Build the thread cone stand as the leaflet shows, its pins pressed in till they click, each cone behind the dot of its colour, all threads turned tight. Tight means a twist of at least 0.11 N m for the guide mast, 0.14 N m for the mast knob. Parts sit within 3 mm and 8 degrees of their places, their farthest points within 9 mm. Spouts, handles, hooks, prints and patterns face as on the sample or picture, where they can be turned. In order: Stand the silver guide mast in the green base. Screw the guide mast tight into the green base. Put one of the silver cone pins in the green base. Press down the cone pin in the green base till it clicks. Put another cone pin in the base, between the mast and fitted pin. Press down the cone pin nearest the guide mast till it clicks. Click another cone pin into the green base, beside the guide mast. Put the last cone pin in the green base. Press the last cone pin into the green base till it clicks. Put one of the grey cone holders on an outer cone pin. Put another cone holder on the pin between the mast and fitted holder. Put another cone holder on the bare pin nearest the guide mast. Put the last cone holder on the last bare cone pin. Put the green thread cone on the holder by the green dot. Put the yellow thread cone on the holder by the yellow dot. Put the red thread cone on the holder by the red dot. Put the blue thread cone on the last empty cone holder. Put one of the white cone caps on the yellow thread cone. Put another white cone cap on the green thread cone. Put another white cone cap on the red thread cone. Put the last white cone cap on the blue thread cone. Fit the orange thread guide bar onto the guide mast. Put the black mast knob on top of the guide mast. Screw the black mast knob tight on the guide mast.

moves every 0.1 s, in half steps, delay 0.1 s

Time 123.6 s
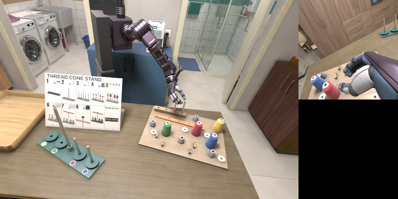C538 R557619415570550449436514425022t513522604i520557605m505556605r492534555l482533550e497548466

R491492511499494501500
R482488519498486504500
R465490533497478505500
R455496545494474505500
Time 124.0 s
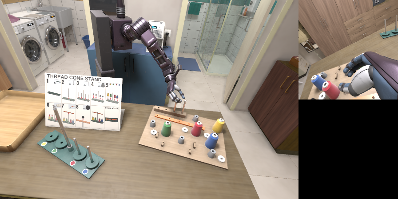C538 R555618416572550452439513422022t513522604i520557605m505556605r492534555l482533550e495545466

R456514553493472507500
R464532553491474505500e486508493
R476552548491476505500
R489564542491480505500
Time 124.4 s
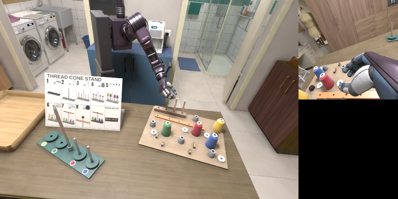C538 R547621426578551464454506411022t513522604i520557605m505556605r492534555l482533550e490542466

R501560531493484504500
R509546519494490502500
R508526509
hold
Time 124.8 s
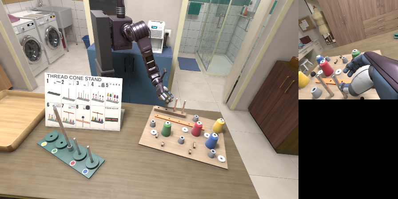C538 R546632433580552470465501406022t513522604i520557605m505556605r492534555l482533550e495550464

hold
hold
hold
R500498503
R497496503
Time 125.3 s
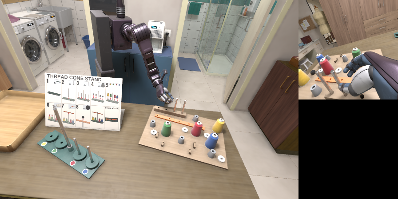C538 R547634433580552470465500406022t513522604i520557605m505556605r492534555l482533550e496552464

R496494504
hold
hold
hold
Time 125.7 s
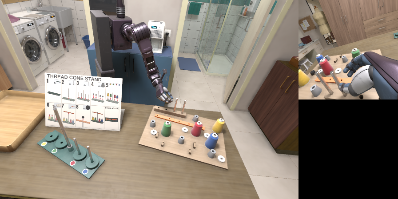C538 R546633433580552470465500406022t513522604i520557605m505556605r492534555l482533550e496551464

R514508498499500499500
R527518492
R536522489
R532518491
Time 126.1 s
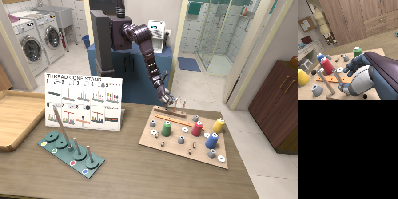C538 R550635432580551470465500406022t513522604i520557605m505556605r492534555l482533550e498553464

R519508497
R506502500
hold
Rt500505500i500495500m500496500
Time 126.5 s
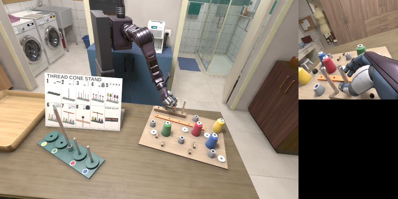C538 R553637431581551470465500406022t513522604i520557605m505556605r492534555l482533550e500556464

hold
Rt500505500i500494500m500496500
R500498503t500505500i500494500m500496500
Rt500504500i500494500m500496500
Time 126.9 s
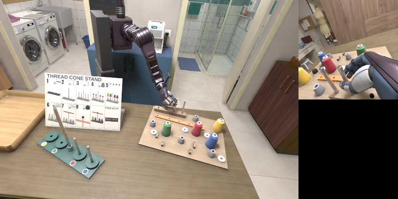C538 R553637430580551470465500406012t513527605i520551606m505552605r492534555l482533550e500556464

Rt500504500i500494500m500496500
Rt499500500i500497500m500495500
Ri500499499m500495500
Rt500500499m500495500
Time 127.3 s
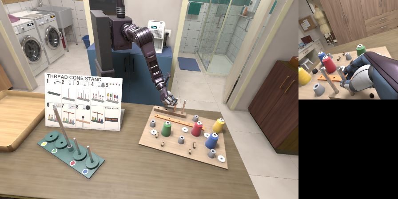C538 R553637431580551470465500406007t513528605i520547606m505547605r492534555l482533550e500556464

Rt501507498i499496499m500500499
Rt501512496i499493498m500499498r500500498l501500498
Rt501509498i499495499m500500499
Rm500498499r500500497
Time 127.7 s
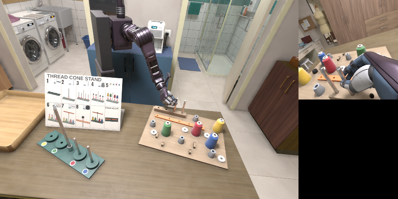C538 R553637430580551470465500406005t512529604i520546606m505547605r492534554l482533549e500556464

Rl500500498
Ri499494498r500500498l500500498
hold
Rr500501498l500501499
Rl500501499
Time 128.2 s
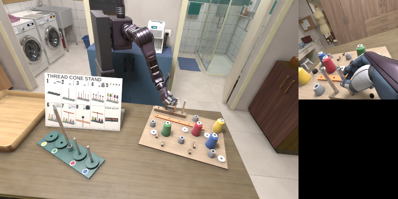C538 R553637431580551470465500406005t513529605i521547606m505547605r492533552l482533546e500556464

R500490503i498494498l500501499
R500474503r499501499
R500458503t501508498i498493498l500500499e476470500
R500448503e469464501
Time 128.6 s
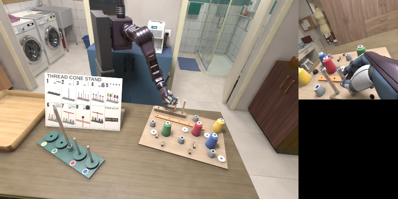C538 R553635431580551470465500406005t513529605i520547606m505547605r492535550l482534545e499555464

R501454501
hold
Rt503509498m500497499r500500499
R500500503
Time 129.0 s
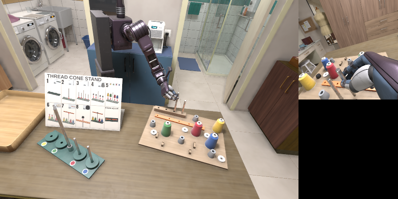C538 R553627431580551470465500406004t512529605i520546606m505547605r491535550l482534545e494549465

hold
R497496503r500501499l500500499
R489486496501506499500
R475476487503514500500
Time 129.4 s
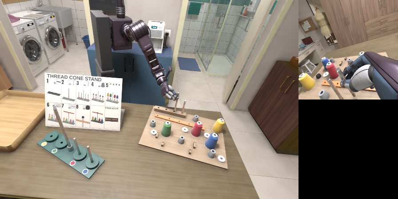C538 R553627431580551470465500406004t512529605i520546606m506546605r491535549l482534544e494549465

R455470470504524499500
R438468454506530500500
R430476439507534499500e473474505
R431484431506534498500e477488501
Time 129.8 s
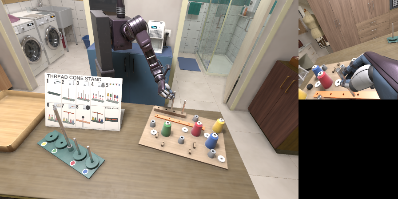C538 R544622424576552460452503412004t512529605i520546606m506546605r491536548l482534544e490543466

R439496428506534498500e489498499
R453502435504528499500e500506497
R474502462501518499500
hold
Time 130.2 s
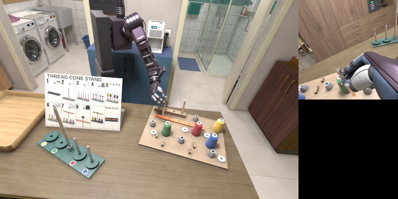C538 R531621409566553446433507426004t512529605i520546606m506546605r491536548l482534544e487541466

Rt503509497i498493497
R501498504
hold
B502499497
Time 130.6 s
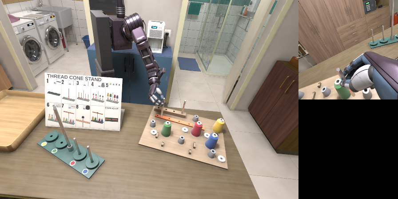C538 R530621408564552444431508428004t512529605i520546606m506546605r491536548l482534544e487542466

B506495487
B513490472
B520484457
B526479446
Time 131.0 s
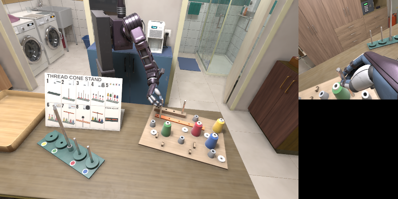C538 R526620404562552441428508431004t512529605i520546606m506546605r491536548l482534544e487542464

B529475437
B532473430
B534471426
B534471426
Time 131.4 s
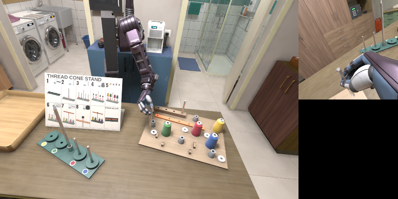C538 R511621387550552431417508445004t512529605i520546606m506546605r491536548l482534544e483542453

B532473430
B529475435
B526478442
B521483455
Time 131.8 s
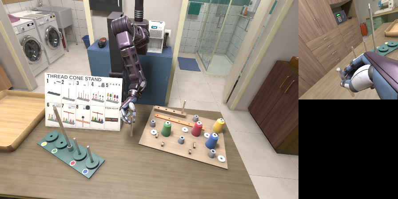C538 R490621371535552422407508464004t512529605i520546606m506546605r491536548l482534544e475542442

B515489469
B508494483
B504497490
B508498486
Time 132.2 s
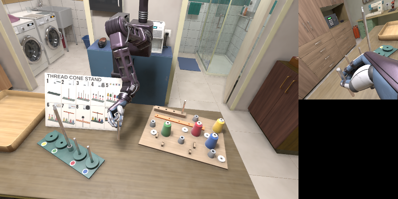C538 R478620366527552419404508473004t512529605i520546606m506546605r491536548l482534544e471542438

B517496472
B526494457
R509504495 B534493444
B541492433
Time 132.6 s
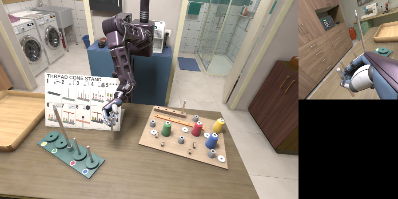C538 R470619367521552417402508480004t512529605i520546606m506546605r491536548l482534544e470542437

B546489424
B549489421
B546492425
B542495430
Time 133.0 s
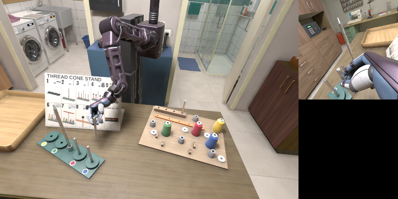C538 R452620366503552415400508501004t512529605i520546606m506546605r491536548l482534544e467544434

B536496437
B531497446
B524497458
B516498472
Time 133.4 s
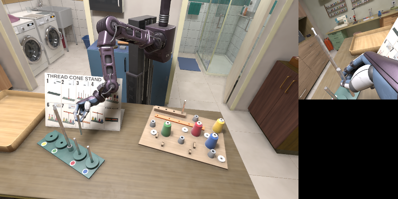C538 R435620372487552416402508520004t512529605i520546606m506546605r491536548l482534544e462544435

B507499487
hold
hold
hold
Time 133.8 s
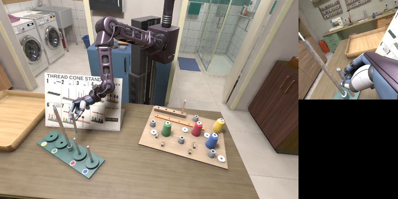C538 R430620373483552417403508525004t512529605i520546606m506546605r491536548l482534544e461544436

hold
hold
hold
hold
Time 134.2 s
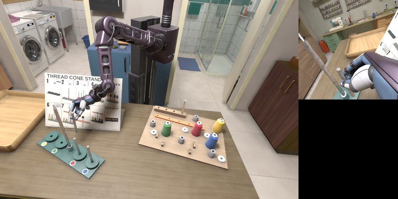C538 R430620373483552417403508525004t512529605i520546606m506546605r491536548l482534544e461544436

R486498491501504499500
R471494485500510497500
R450498477500514497500
R436512473500518497500
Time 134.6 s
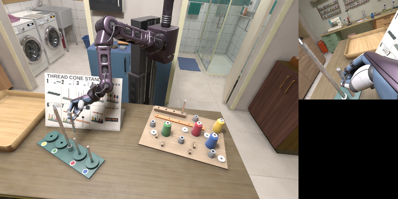C538 R428619372481553417404509528004t512529605i520546606m506546605r491536548l482534544e461544435

R435530475499520496500
R442544477499520496500
R462552481499518496500
R477550486500516497500e498534489
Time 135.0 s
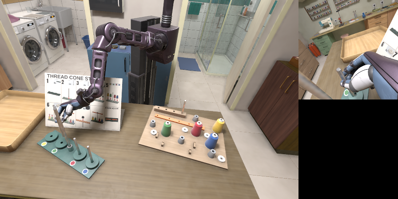C538 R415624368472553420409512540004t512529605i520546606m506546605r491536548l482534544e463551430

R489534491
R496514496500504500500
hold
R500502494
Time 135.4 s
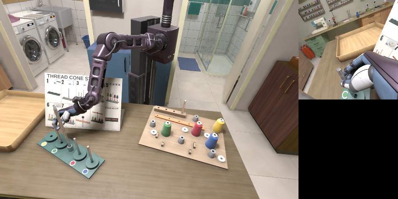C538 R411631367467553422412513546004t512529605i520546606m506546605r491536548l482534544e464558427

hold
R499506493
R497508497
R499510499
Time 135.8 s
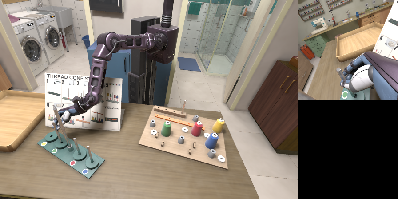C538 R412631367467553422413514547004t512529605i520546606m506546605r491536548l482534544e464558427

R499512499
R499514499
R499514496
R499512493
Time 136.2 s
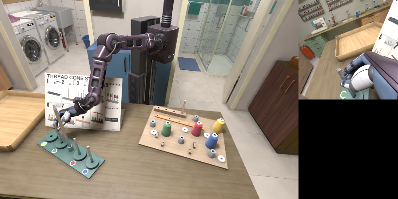C538 R411633368467553422413513547004t512529605i520546606m506546605r491536548l482534544e464559427

R501512492
R501512492
R501510489
R501508489
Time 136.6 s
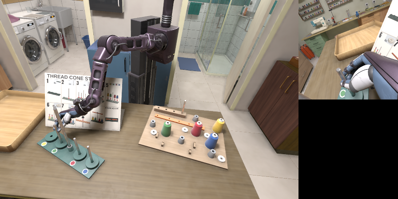C538 R411634368467553422413514547004t512529605i520546606m506546605r491536548l482534544e464560426

hold
R499504493
hold
hold
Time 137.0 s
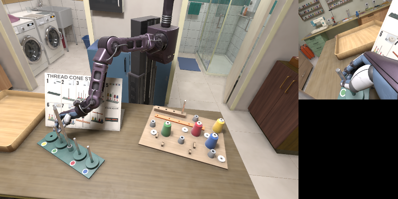C538 R411635367467553422413514547004t512529605i520546606m506546605r491536548l482534544e465561425

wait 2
R499504493
R499506490
R498508489
R498506491
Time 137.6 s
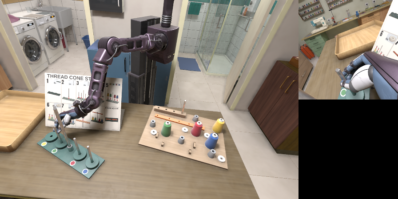C538 R411635367467553422413514547004t512529605i520546606m506546605r491536548l482534544e465562425

hold
hold
Rt504512496i498492497m499496498
R500506497t505520492i497488495m499493496
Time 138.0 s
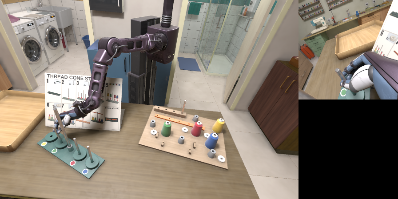C538 R411636367467553422413514547004t512529605i520546606m506546605r491536548l482534544e465562425

R499510499t505525490i497486494m499490495
R500514497r500500499l500501500
R500514494i496485494l500501499
R500514494i495485493
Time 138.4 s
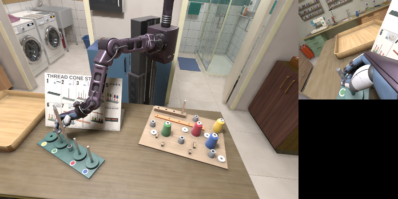C538 R411637367466553422413513547003t513531605i522546606m505547605r491536548l481535544e465563424

R500516494t505523490
R501518492
hold
R499506493501500499500
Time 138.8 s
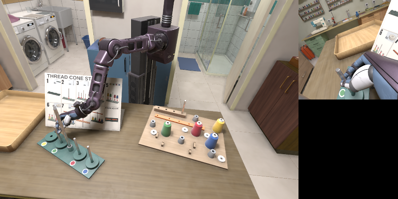C538 R411637368466552422413513547003t512529605i514545605m505545605r492536547l481535543e466564424

R501506492
hold
hold
hold
Rt505525489i502484493m500492496
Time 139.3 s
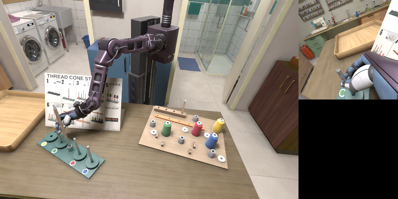C538 R411637367466552422413513547003t512529605i514545605m505545605r492536547l481535543e465563424

R502506493
R502506493501500499500
R500504494t503518494i501488495m499494497
Rt501505499i500497499m500498499
R499504493t500498500i498501500m500501500
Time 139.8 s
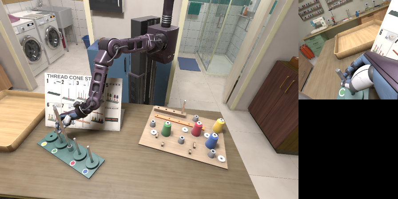C538 R411637367466553422413513547003t512530605i518545606m505546605r492536547l481535543e465563424

Rt500497500i496503500m500504500
Rt500495500i498505500m500506500
Rt501493499i500511499m500509500r500499504l500500501
Rt501496499i502508499r500499503l501498504
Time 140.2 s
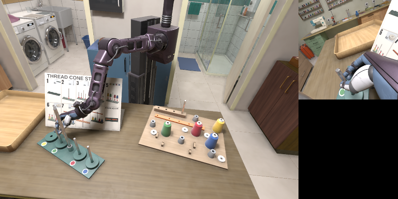C538 R411637367467553422413514547010t512526605i516549606m505549605r492536547l481535543e465563424

Ri503504499r500498504l500499503
R503500500t500501500i502501500r500499504l501499505
R512490519i502500500r500499504
R518480535r500501503l501499503
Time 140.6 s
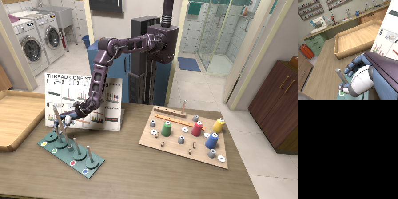C538 R411637368466553422413513547021t513522604i518556605m505556605r492534552l482534547e465562424

R513484526r500500502l500500501
R505496506l500500501
hold
hold
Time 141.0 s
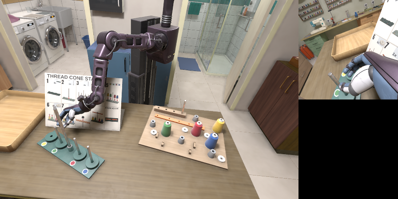C538 R414634373466553422413513547020t513523604i519556605m505556605r492534555l482533549e464556427

R503504495500498500500t500499500i500501500m500501500
R519498494501492501500
R538492488503484500500
R565490480503476500500
